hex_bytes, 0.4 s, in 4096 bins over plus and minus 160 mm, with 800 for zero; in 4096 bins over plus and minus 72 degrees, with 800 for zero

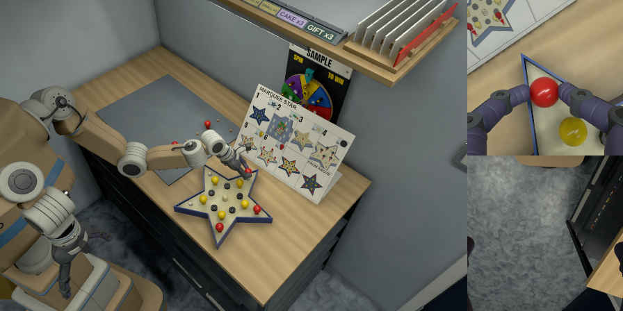R -324 794 329, 0 100 0, 41 0 91, 126, tips 0 -74 146, 0 74 147. L 65 1074 809, 52 84 14, 26 0 -97, 22, tips 0 19 145, 0 -20 146. Base. Camera 1158, 1 77 64, 100 -1 0

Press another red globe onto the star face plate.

8008008008008008000008008008008008008007E581984A800800800F1B800800800800800800800800800
